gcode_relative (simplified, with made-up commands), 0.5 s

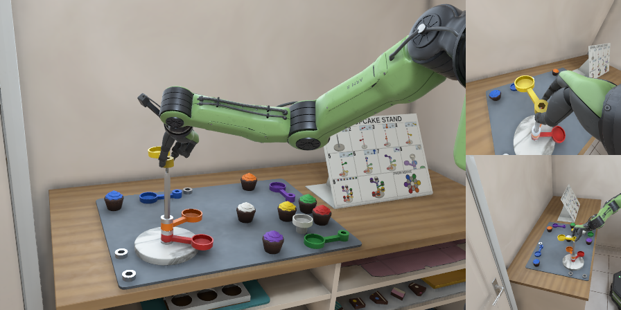R 441 -628 260, 29 -31 -91, -72 -69 0, 15, tips 15 25 124, 15 65 125, 7 45 63, -10 43 55. Base. Camera 649 457 671, -31 -89 -34, -95 31 5

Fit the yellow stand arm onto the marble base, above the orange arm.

G91 G1 X-0.1 Y0.4 Z-54.6 A0.0 B0.0 C0.0 S0.4
